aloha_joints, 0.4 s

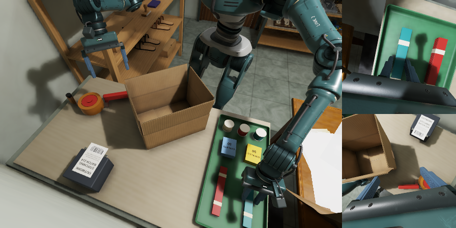R joints 73 18 -51 62 71 -89 -30, 628 -97 276, 18 36 -91, 90 -44 0, 110. L joints 76 51 -115 50 96 -39 28, 572 524 37, 32 14 -94, 40 -91 0, 32. Torso joints 471. Base. Camera 833 405 682, -42 -41 -81, -69 73 -1
[1.333, 0.889, -2.008, 0.878, 1.682, -0.676, 0.482, 0.29, 1.283, 0.315, -0.889, 1.074, 1.232, -1.560, -0.519, 1.00, 0.471, 0.000, 0.000, 0.000]

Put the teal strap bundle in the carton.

[1.332, 0.889, -2.006, 0.878, 1.681, -0.677, 0.482, 0.22, 1.283, 0.315, -0.889, 1.074, 1.232, -1.560, -0.519, 1.00, 0.471, 0.000, 0.000, 0.000]
